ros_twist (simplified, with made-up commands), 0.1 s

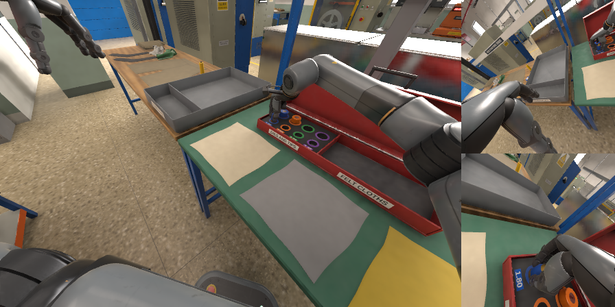R 725 -17 60, -1 0 -100, 98 20 -1, 16, tips 16 30 124, 25 60 124, 6 64 126, -14 43 56. L 412 445 322, 0 0 -100, -100 0 0, 96, tips 17 13 122, 29 -106 123, 6 -107 125, -18 -107 121. Base. Head 14 46. Camera 129 20 416, 68 17 -72, 25 -97 0

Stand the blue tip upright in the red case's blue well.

right_twist: {linear: {x: 0.002, y: 0.002, z: -0.018}, angular: {x: 0.00, y: 0.00, z: 0.00}}
right_gripper: {position: 0.001}
right_thumb: {thumb_x: 0.000, thumb_y: 0.000, thumb_z: 0.000}
right_index: {index_x: 0.000, index_y: 0.000, index_z: 0.000}
right_middle: {middle_x: 0.000, middle_y: 0.000, middle_z: 0.000}
right_ring: {ring_x: 0.000, ring_y: 0.000, ring_z: 0.000}
left_twist: {linear: {x: 0.000, y: 0.000, z: 0.000}, angular: {x: 0.00, y: 0.00, z: 0.00}}
left_gripper: {position: 0.096}
left_thumb: {thumb_x: 0.000, thumb_y: 0.000, thumb_z: 0.000}
left_index: {index_x: 0.000, index_y: 0.000, index_z: 0.000}
left_middle: {middle_x: 0.000, middle_y: 0.000, middle_z: 0.000}
left_ring: {ring_x: 0.000, ring_y: 0.000, ring_z: 0.000}
cmd_vel: {linear: {x: 0.000, y: 0.000}, angular: {z: 0.00}}
head: {pan: 0.00, tilt: 0.00}
